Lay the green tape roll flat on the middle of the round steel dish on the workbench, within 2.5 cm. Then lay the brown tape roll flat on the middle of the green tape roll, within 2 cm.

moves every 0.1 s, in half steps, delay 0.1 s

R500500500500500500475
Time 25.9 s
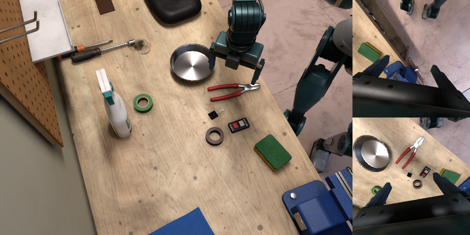C564 R533692379500600501591500460110e537625454 L618689332500600500591500460110e691643317

R493504501
R482508500499502502500
R461518499496506505500
R439526498493510506500
R421532498488516507500
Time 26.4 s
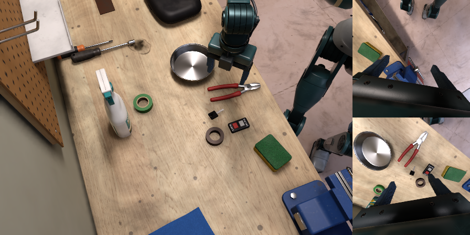C564 R526695379498600498590501456085e536628454 L618689332500600500591500459110e691643317

R408534498486520511500
R402532498482524514500
R399532499482526516500
R399532499481528517500
R400532497481526517500
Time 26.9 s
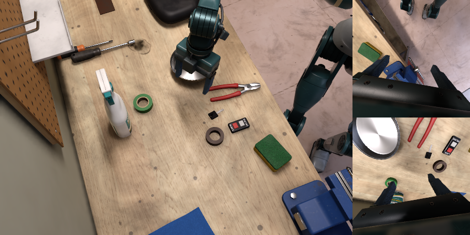C564 R500704379484598485578503437085e534636457 L618689332499600500591500459110e691643317

R400534497479526517500
R400536497482526516500
R402542498482524514500
R406544498485520513500
R421550498489516510500
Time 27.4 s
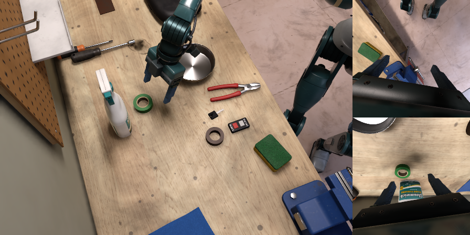C564 R474715379468591475562501422085e532639451 L618689332499600500591500460110e691643317

R442550497492510507500
R464544496
R482534496
R495520497
hold
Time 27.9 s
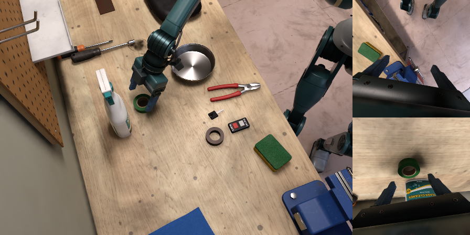C564 R465725378464589474559500419085e531642443 L618689332500600500591500459110e691643317

R500500500499500502500
hold
hold
R500502500
R503510504
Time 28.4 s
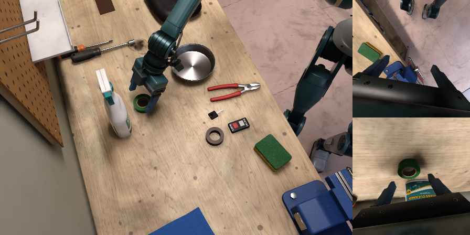C564 R465725378463589474559500419085e531642443 L618689332500600500591500460110e691643317

R504520506
R504530506
R502534505500500500460
R501528503500500500460
R500518500500500500460
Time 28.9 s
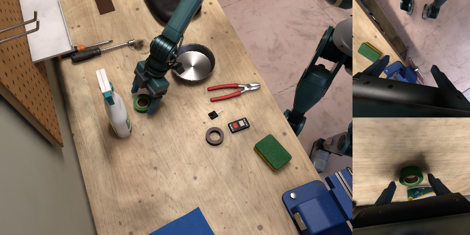C564 R466732380463589473559500419075e530644442 L618689332500600500591500459110e691643317

R500508500500500500460
R500502500500500500460
R500500500500500500490
R500500500500500500490
R500500500500500500490
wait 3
R502486501
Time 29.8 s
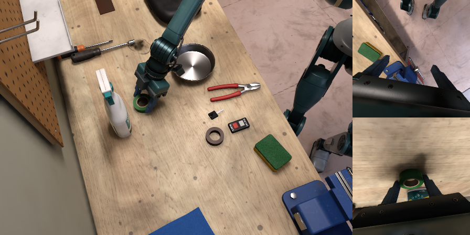C564 R466733380463589474559500419060e530644441 L618689332500600500591500459110e691643317

R506468505
R521448521e507500565
R538440536501500498500e515536609
R552448545e523594628
R561460549e536634612
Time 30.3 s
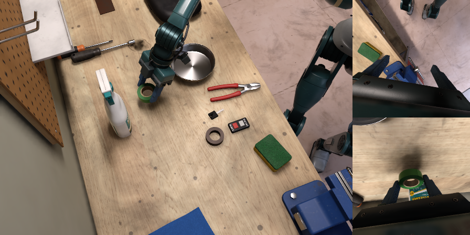C564 R473721386464589473559500419060e533652461 L618689332500600500591500459110e691643317

R568468557500500500500e548640589
R574474573
R582482579
R583492581
R579502575
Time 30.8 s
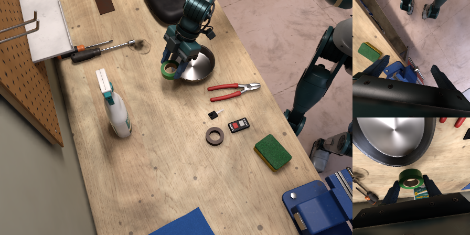C564 R493714403463589473559500419060e549683482 L618689332500600500591500459110e691643317

R572510567
R557516552
R537520533
R520518518
hold
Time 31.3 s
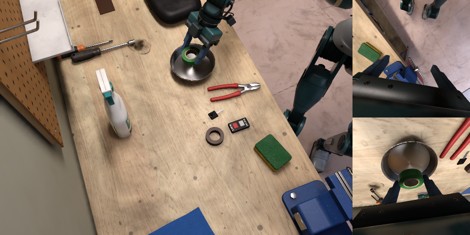C564 R506718415463589473559500419060e563691491 L618689332500600500591500459110e691643317

hold
R500500500
hold
R500504500
R500514500
R501526498
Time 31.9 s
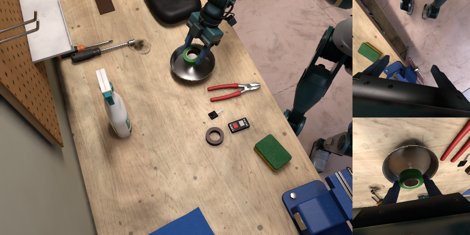C564 R506719415464589473559500419060e564691491 L618689332500600500591500459110e691643317

R501536498
R501540498
R500536500
R503528499
R500518500
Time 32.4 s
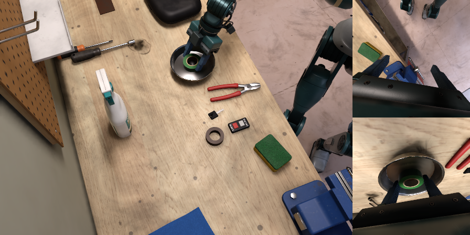C564 R506728415464589473559500419060e566693491 L618689332500600500591500460110e691643317

R500510500500500500519
hold
hold
hold
hold
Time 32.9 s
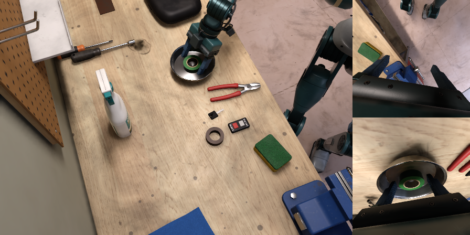C564 R506729415464589473559500419079e566693491 L618689332500600500591500460110e691643317

R500500500
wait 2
R501488498
R501474494
R505456476
R512446457
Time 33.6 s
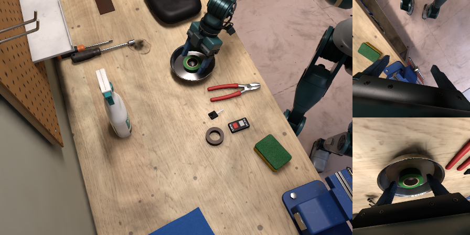C564 R506727414464589473559500419079e565693491 L618689332500600500591500459110e691643317

R516446433503496499500
R521456415504492497500
R524468403504488497500
R526478399503486495500
R526488397503484495500
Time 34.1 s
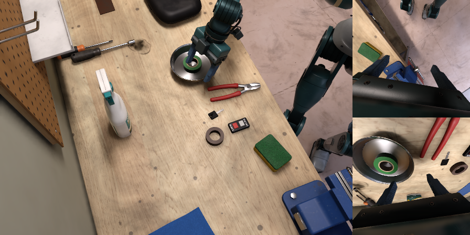C564 R512715393467590473564501423079e545679478 L618689332500600500591500459110e691643317

R526496397504484495500
R524502403504484495500
R522506406504484495500e461336391
R522516406503486495500e480372378
R527526402501486494500
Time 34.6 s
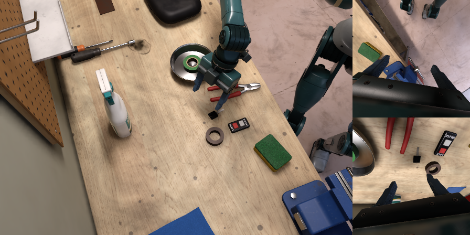C564 R517715371473593474573502431079e533647459 L618689332500600500591500459110e691643317

R523534414500490496500
R520540434500494496500
R513538458
R506532478498498499500
R501518494e502498481
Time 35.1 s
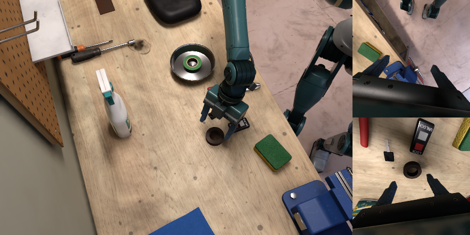C564 R523723352479594474577500437079e532634432 L618689331500600500591500460110e691643317

hold
hold
hold
hold
hold
R500510500
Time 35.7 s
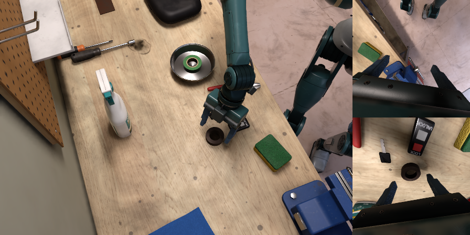C564 R523726351479594473578500437079e533634430 L618689332500600500591500460110e691643317

R501520498e503496484
R501530498e506492474
R501530498500500500460e504496478
R500526500500500500460
R499518502500500500460
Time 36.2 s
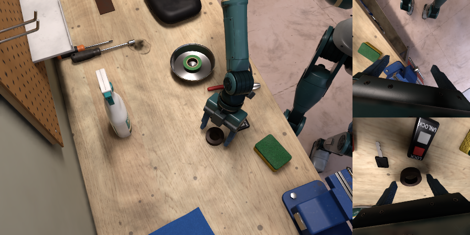C564 R523732351479594473578500437069e533634425 L618689332500600500591500459110e691643317

R500508500500500500460
R500502500500500500460
R500502500500500500490
R500502500500500500490
R500502500500500500490
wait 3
R499486502
R498470510
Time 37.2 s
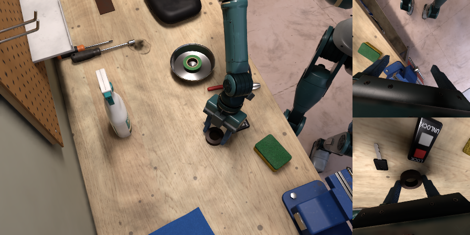C564 R523733351479594473578500437055e533634425 L618689332500600500591500459110e691643317

R493448530500502500500
R486436553500504500500
R480436579500508500500
R476450593500510500500
R481472577503510499500e502556607
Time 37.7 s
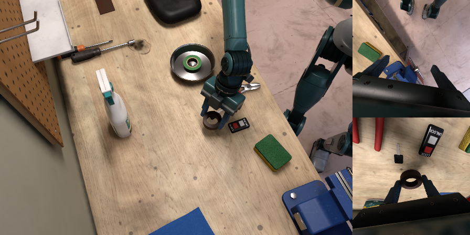C564 R520719364477594474575500434055e533635449 L618689332500600500591500460110e691643317

R486486558503508499500e504574581
R487492547502506501500e506612571
R491494542500506500500e515652562
R492494545500506500500
R484494567502510501500
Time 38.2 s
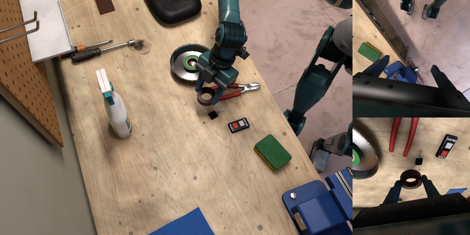C564 R516715377476594475571499430055e536667467 L618689332500600500591500459110e691643317

R474494596502514501500e558614554
R470498614502516501500
R469502618503516499500
R471508608503514499500
R475514594502512501500
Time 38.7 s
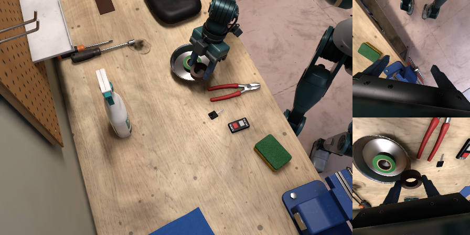C564 R511714399474594477564499423055e549688478 L618689332500600500591500459110e691643317

R484518567
R489518541502504501500
R493512519
hold
R499500502
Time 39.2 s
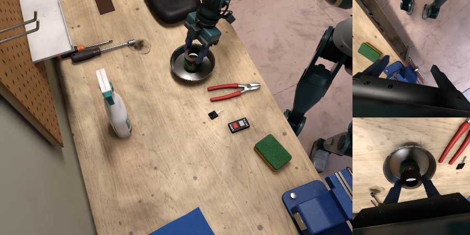C564 R507717415473594480559500419055e559694485 L618689332500600500591500459110e691643317

hold
hold
R500508500
R497520501
R497530501
R497532501
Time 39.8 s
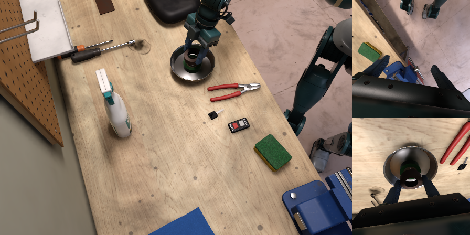C564 R506719415473594480559500419055e560694485 L618689332500600500591500459110e691643317

R500526500
R500516500500500500519
R500508500
hold
hold
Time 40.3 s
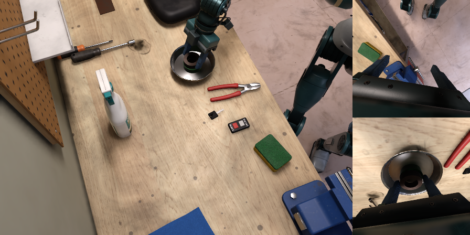C564 R506725415473594480559500419068e561695486 L618689332500600500591500459110e691643317

R500500500
hold
R500500500
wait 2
R500488500
R502476501
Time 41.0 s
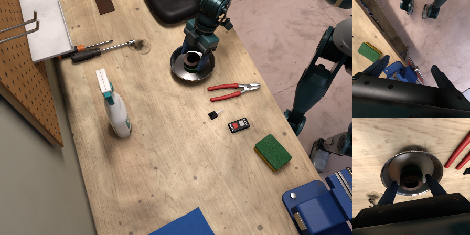C564 R506725415473594480559500419074e561695486 L618689332500600500591500459110e691643317

R506454501
R510436502e481468507
R520420505e480460510
R530416507e481456511
R532426506e486468507
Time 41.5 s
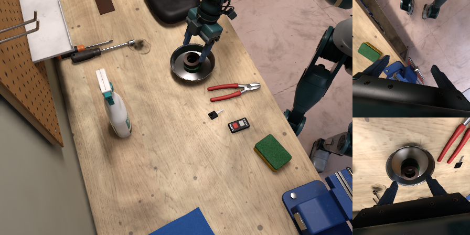C564 R509709416472594480559500419074e557688487 L618689332500600500591500459110e691643317

R532442506e490482502
R524462505e495490502
R516478503e496486503
R508490502
hold
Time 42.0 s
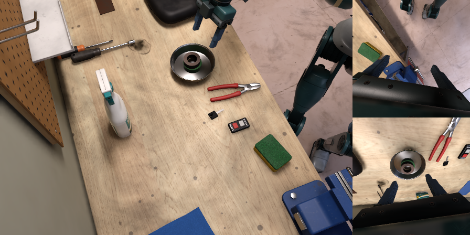C564 R516697417473594480559500419074e556684488 L618689332500600500591500460110e691643317

hold
hold
hold
hold
hold
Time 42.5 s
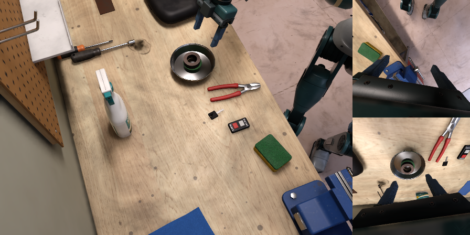C564 R516697417473594480559500419074e556684488 L618689332500600500591500459110e691643317

hold
hold
hold
hold
hold
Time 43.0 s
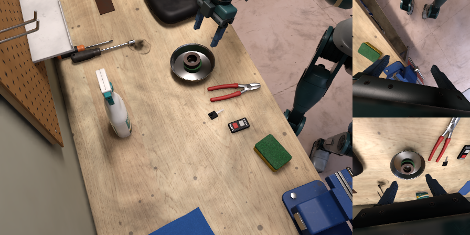C564 R516697417473594480559500419074e556684488 L618689332500600500591500459110e691643317

done
